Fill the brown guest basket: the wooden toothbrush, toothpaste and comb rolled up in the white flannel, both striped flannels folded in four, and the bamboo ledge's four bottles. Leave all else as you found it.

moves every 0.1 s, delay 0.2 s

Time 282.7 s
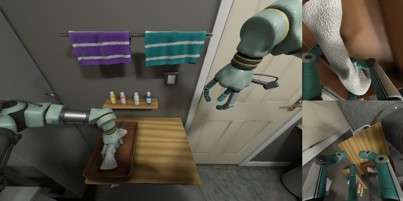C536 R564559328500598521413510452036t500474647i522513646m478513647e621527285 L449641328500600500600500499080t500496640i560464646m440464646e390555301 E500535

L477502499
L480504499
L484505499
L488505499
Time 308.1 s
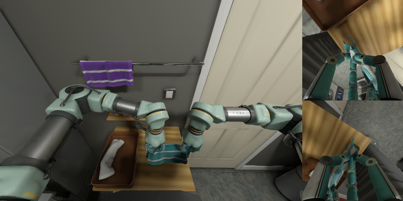C535 R545623316501600502499502400006t500485644i506503647m489502646e612557301 L503623317500600501501499600006t500514643i509497647m491497646e434552321 E500535

R500518497 L499518497
R500509498500500500500
hold
R499499499
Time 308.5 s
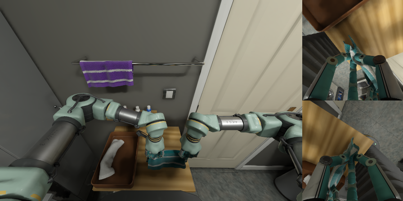C535 R545634315501600501499501400005t500485644i506503647m489502646e612564300 L503633315500600500501500600006t500514643i509497647m491497646e435560321 E500535

hold
hold
hold
hold
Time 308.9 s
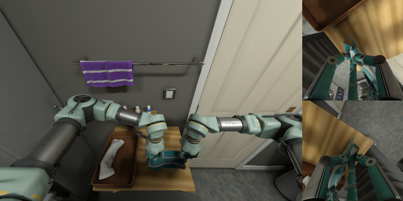C535 R545635315500600501499501400005t500485644i506503647m489502646e612565300 L503634315500600500501500600006t500514643i509497647m491497646e435561321 E500535

hold
hold
hold
hold
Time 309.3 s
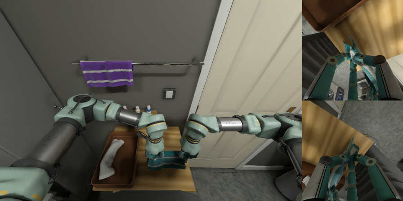C535 R545635315500600501499501400005t500485644i506503647m489502646e612565300 L503634315500600500501500600006t500514643i509497647m491497646e435561321 E500535

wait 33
R499499499 L498500499
R499504499 L498504499
R499510499 L498510500
R499518500 L498518500
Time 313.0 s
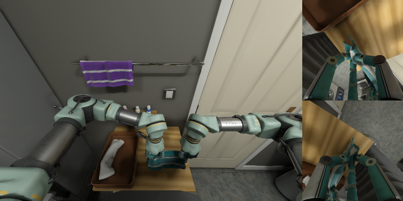C535 R545635315500600501499501400005t500485644i506503647m489502646e612565300 L503634315500600500501500600006t500514643i509497646m491497646e435561321 E500535

R498524501 L498524502
R498528503 L497527503
R499528504 L498528504
R499528506 L498528506
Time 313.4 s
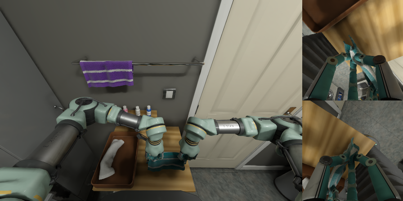C535 R544640316500600501499501400005t500485644i506503647m489502646e611568300 L503640316500600500501500600006t500514643i509497646m491497646e435564321 E500535

R499526508 L498527508
R499525512 L498525512
R499524516 L498524516
R500523520 L498523519
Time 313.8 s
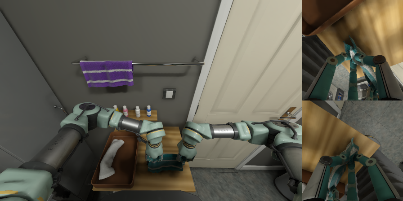C535 R544649318500600500499500400005t500485644i506503647m489502646e610573300 L503649318500600500501500600006t500514643i509497646m491497646e435570320 E500535

R500522521 L499522521
R500520522 L499521522
R500519523 L499520523
R500518523 L499519523
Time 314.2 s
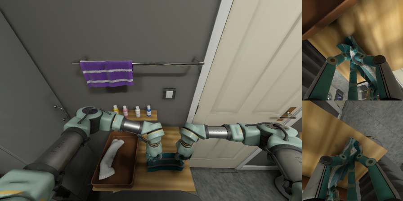C535 R544657324501600500499500400006t500485644i506503647m489502646e608577301 L503656324500600499501501600006t500514643i509497646m491497646e436574319 E500535

R500518524 L499518524
R499516524 L499516524
R500515525 L499516525
R500514526 L499514526
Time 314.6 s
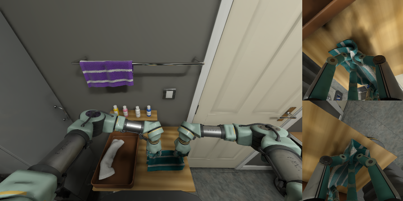C535 R544663331501600500499500400005t500485644i506503647m489502646e605581302 L503663332500600500501500600006t500514643i509497646m491497646e438578319 E500535

R500513527 L499513527
R500512528 L499512527
R500510528 L499510528
R500508526 L499508527
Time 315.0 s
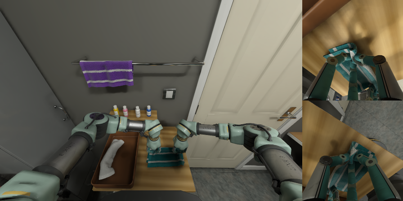C535 R545668340501600500499500400006t500485644i506503647m489502646e601583304 L503667340500600499501501600006t500514643i509497646m491497647e441581318 E500535

R500506524 L499505525
R500504520 L499503521
R499502516 L499502516
R500500510 L499501510
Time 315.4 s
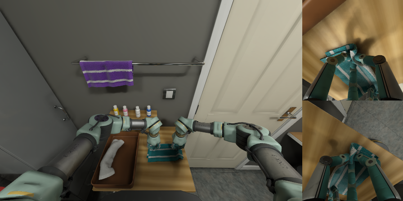C535 R545671348500600500499500400006t500485644i506503647m489502646e596585306 L503671348500600499501501600006t500514643i509497646m491497647e445583317 E500535

hold
hold
hold
hold
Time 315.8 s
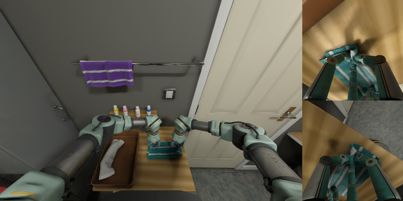C535 R545671351500600500499500400006t500485644i506503647m489502646e593585308 L503671352500600500501500600006t500514643i509497646m491497647e448584317 E500535

R499499499
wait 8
Lt500511503
hold
Lt500511502
Lt500511501
Lt500511501
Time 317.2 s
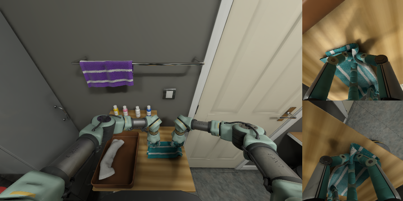C535 R545671352500600501499501400005t500485644i506503647m489502646e593585308 L503671352500600500501500600010t500522645i509501646m491501646e448584317 E500535

Lt500511501
Lt500510500
Lm522504487
hold
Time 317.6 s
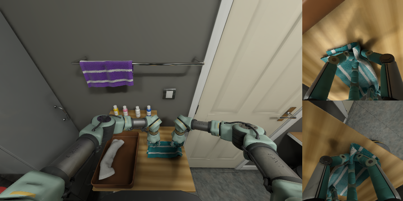C535 R545671352500600501499501400005t500485644i506503647m489502646e593585308 L503671352500600500501500600020t500535647i509503645m491504645e448584317 E500535

hold
hold
Rt500490502
hold
Rt500490501
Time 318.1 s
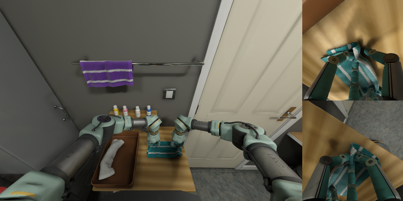C535 R545671352500600501499501400006t500485644i506502647m489502646e593585308 L503671352500600500501500600024t500541646i509503645m491504645e448584317 E500535

Rt500490501
Rt500490500
Rt500489501
Rt500490500
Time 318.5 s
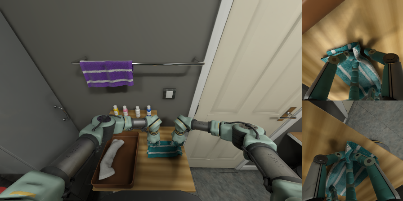C535 R545671352500600501499501400016t500471646i506496645m489496644e593585308 L503671352500600500501500600024t500541646i509503645m491504645e448584317 E500535

hold
hold
hold
hold
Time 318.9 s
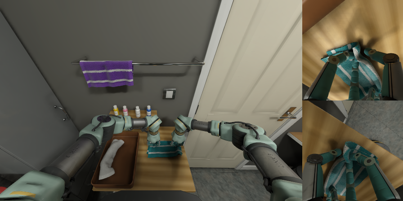C535 R545671352500600501499501400024t500459647i506496645m489496644e593585308 L503671352500600500501500600024t500541646i509503645m491504645e448584317 E500535

R500497499 L499495499
R500495499 L498492499
R500493500 L498490500
R499493500 L497492501
R499494501 L497494503
R499496502 L497496506
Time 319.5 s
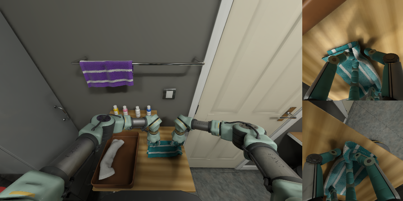C535 R545671352500600501499501400024t500459647i506496645m489496644e593585308 L503670352500600500501500600024t500541646i509503645m491504645e448583317 E500535

R500497503 L497497509
R500497504 L498498510
R500498504 L498498508
Rm523498488
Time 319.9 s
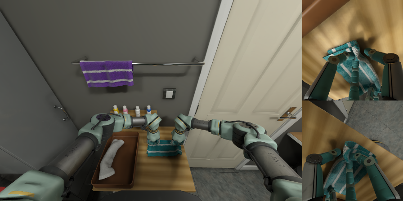C535 R545670352500600501499501400024t500459647i506496645m489495644e593584308 L503669353500600500501500600024t500541646i509504645m491504645e448582318 E500535

hold
R500498499
hold
hold
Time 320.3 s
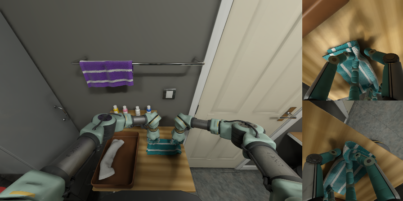C535 R544669353500600500500500400024t500459647i506495645m489495644e592584308 L502669356500600500501500600024t500541646i508504645m491504645e449582317 E500535

hold
hold
R501501500 L498502499
R501504500 L498505499
R501504500 L498506499
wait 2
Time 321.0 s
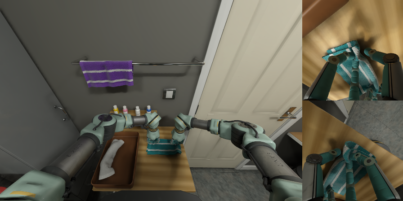C535 R545670354500600501500501400024t500459647i506495645m489495644e592584308 L502670356500600500501500600024t500541646i508504645m491504645e449583317 E500535

hold
R500499499
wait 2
Rt500512500i495506495m506509497 Lt500488500i497493497m506493496
Rt500507500i530528499m477527501 L498499499t500493500i526474501m475473501
Ri534531498m474531500 Lt500495500i530471499m471470499
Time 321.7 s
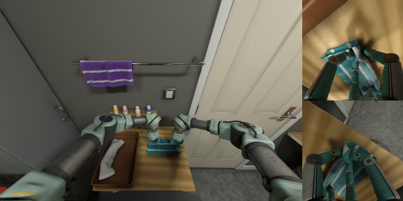C535 R545671354500600501500501400024t500459647i506495645m489495644e592585308 L502670356500600500501500600024t500541646i508504645m491504645e450584317 E500535

Rm474525500 Li528478500m471476499
Ri508504501m492504501 Li508496500m492496500
Rt500502500i500497502 Lt500498499i500503501m500503501
Rt500508498i489490500m512489499 Lt500492498i488510500m512511500
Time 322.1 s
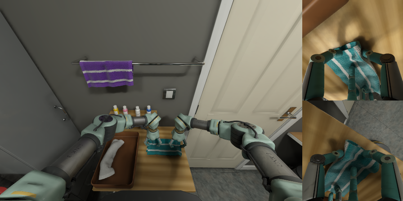C535 R545671354501600501499501400060t500466647i534523644m467523645e592585308 L502671356500600500501500600060t500534647i533478645m467477645e450584317 E500535

Rt500499500i500498501m500497501 Lt500486496i482512496m518513496
Rt500498501i497498501m502497501 Lt500484495i480512494m520513494
Rt500503500i497498500m503498500 Lt500508502i503498502m497498502
Rt500511497i489494497m511493496 Lt500513504
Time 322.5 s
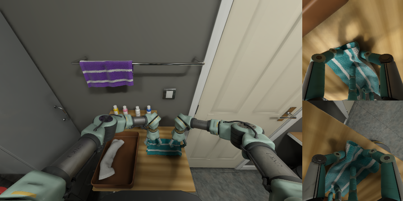C535 R545671354501600501499501400050t500470646i530517645m471518646e592585308 L502671356500600500501500600042t500526645i526485645m474485645e450584317 E500535

Rt500513496i486492496m514492495
Rt500507498i492495498m508495498 L499498499
Rt500489503i507504503m492505503
hold
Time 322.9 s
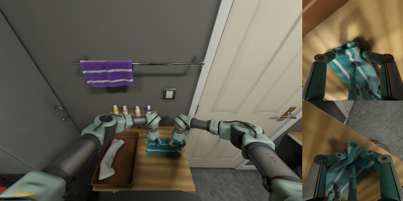C535 R545671354501600501499501400038t500475645i525515645m476514644e592585308 L502671356500600500501500600046t500532646i526485646m474485646e450584317 E500535

hold
hold
Rt500499500
hold
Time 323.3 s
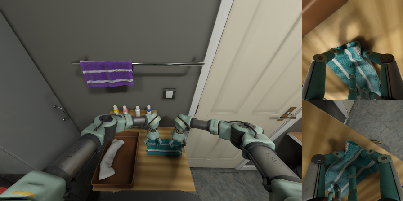C535 R545671354501600501499501400049t500467647i528516647m472516646e592585308 L502670356500600500501500600051t500534647i529483647m471483646e450584317 E500535

R500498500
L499498499
R500498501 L498499500
R500498501 L498499501
R500499501 L498499501
R500499501
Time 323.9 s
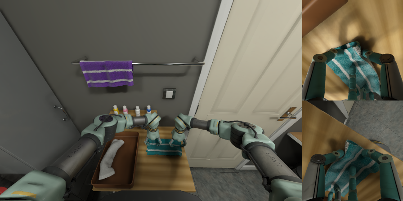C535 R545671354501600501499501400052t500466647i530517647m470517646e592585308 L502670357500600500501500600051t500534647i529483647m471483646e450584317 E500535

R500499501 L498498501
R499498501
R499498501 L498498501
R499498501
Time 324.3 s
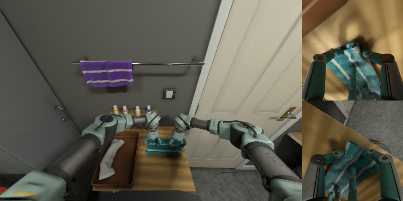C535 R545671355501600501499501400052t500466647i530517647m470517646e591585308 L502671357500600500501500600051t500534647i529483647m471483646e451584317 E500535

L499498500
L499498500
hold
hold
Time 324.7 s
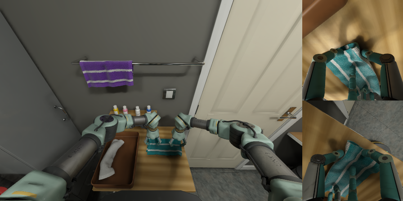C535 R545671356501600501499501400052t500466647i530517647m470517646e591585309 L502670358500600500501500600051t500534647i529483647m471483646e451584317 E500535

hold
hold
hold
hold
L499498497
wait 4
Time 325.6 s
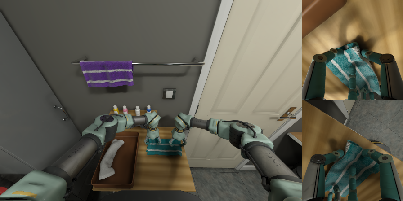C535 R545671356501600501499501400052t500466647i530517647m470517646e591585309 L502670358500600500501500600051t500534647i529483647m471483646e451584317 E500535

R500492499t500495500i504502500m496502500 L498493498501498500500t500491500i493504500m507504500
R501485498 L498488496501495500500t500487500i490506500m510506500
R502473497 L499481494501491500500t500487500i489506500m510506500
R504464495 L500476492501488500500t500489500i489506500m510506500
R508456494 L502476492502484499500t500494500i495503500m504503500
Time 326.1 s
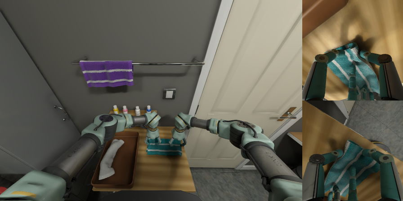C535 R546670356501600501499501400058t500463647i532518647m468519646e591584309 L502669358500600500499500600039t500526647i524486647m476486647e450583317 E500535

R511451492501500500500 L503479492502481499500t500496500i495503500m505503500
R517447490502500500500 L504484493503479499500t500496498i496503498m504502498
R522444489503500500500 L507486493503477499500t500490495i488507493m512507494
R527441487504500500500 L509488493503476499500t500499500i499501500m502501500
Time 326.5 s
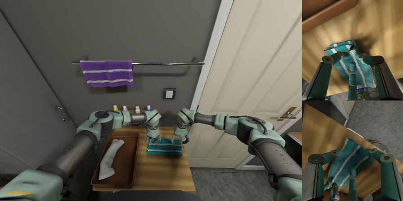C535 R547660355501600501499501400061t500461647i533519647m467519646e597577308 L502664356500600502487498599020t500517647i516491647m483491647e447579318 E500535

R530440486504500500500 L511490494503476498500t500503502
R529439485503500500500 L513491494503476498500
R526438485503500500500 L514493494503475498500
R519438486503500500500 L515495494503475498500
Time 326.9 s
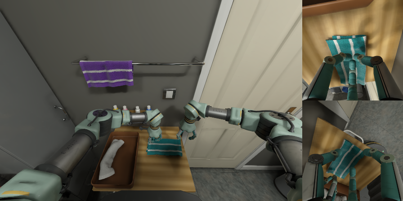C535 R555641352500600505499505400061t500461647i533519647m467519646e607566304 L505659354500600505461495592009t500513646i511494645m489494645e446578319 E500535

R512437486503500500500 L515497494503475498500
R506438487503500499500 L515498495503476498500
R501437487503500499500 L516498495502476497500
R499437487503500499500 L517498495502476497500
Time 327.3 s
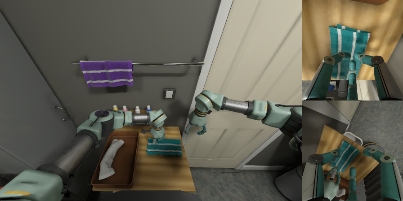C535 R562623348500600509499509400061t500461647i534519647m467519646e615556297 L509658353500600508438494579013t500515647i513493647m487493646e448578319 E500535

R498437487503500500500 L518499496502475497500
R498437487503500500500 L519500495502475497500
R497437488503500500500 L521500495503475497500
R497436488503500500500 L521501495503476496500
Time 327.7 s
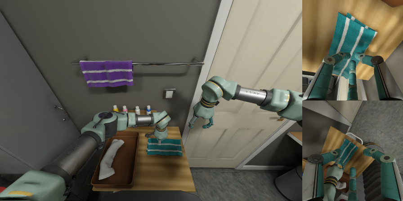C535 R563606345501599512499512401061t500461647i534519647m467519646e618546294 L514658353501599510422494563013t500515647i513493647m487493646e452580318 E500535

R496435488503500500500 L522502496503476496500
R495435488503500500500 L523503496503476496500
R494435488504500499500 L524503496502476497500
R494438489 L524504496502477497500
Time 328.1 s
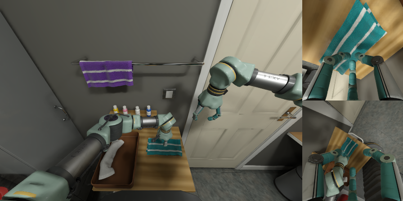C535 R562585341500599516499516401061t500461647i534519647m467519646e618536291 L521659352501599514407496537013t500515647i513493647m487493646e457583317 E500535

R494443489503500499500 L523504496502479497500
R494452491502500500500 L519504496502482497500
R495462493502500500500 L514503497502486498500
R496476495 L509501498
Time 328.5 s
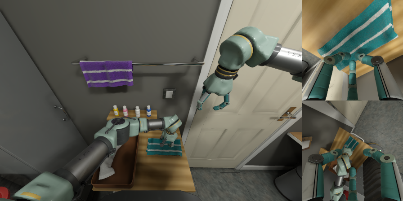C535 R561566339501598519499519402061t500461647i534519647m467519646e616525288 L529660351500599516401498513013t500515647i513493647m487493646e465586314 E500535

hold
L501499499
L499499499
hold
